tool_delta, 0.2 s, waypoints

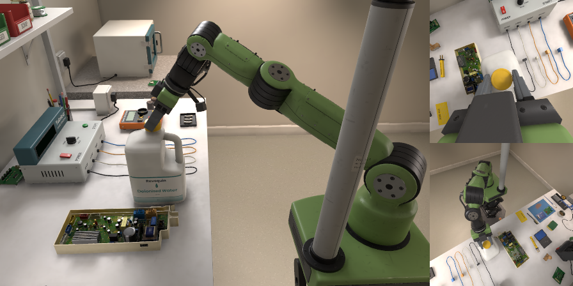R -177 454 819, -55 83 7, 12 0 99, 47. Camera 727, 0 54 84, 100 0 0

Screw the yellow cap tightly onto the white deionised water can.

R495500508484499524490
